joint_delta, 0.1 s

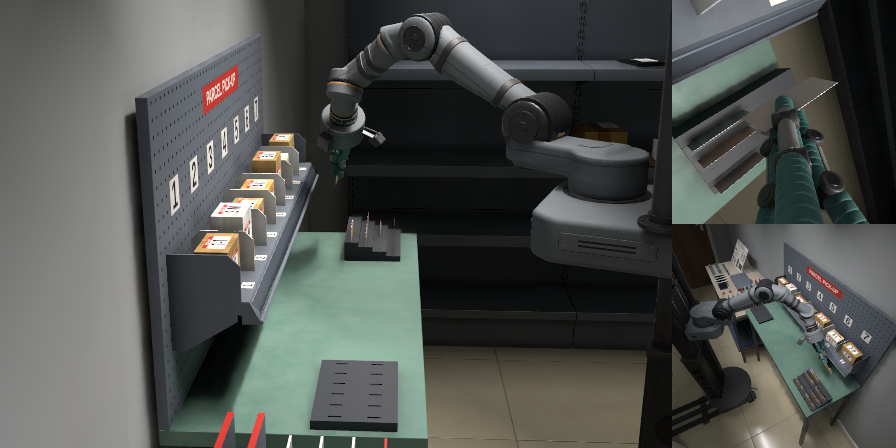R joints 21 -8 53 75 -62 41 -32, 743 -321 206, 31 -54 -78, 62 -51 60, 4. Torso joints 827. Camera -175 1602 706, 42 -86 -29, -90 -43 -1

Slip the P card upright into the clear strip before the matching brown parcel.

R502507509390611520365496
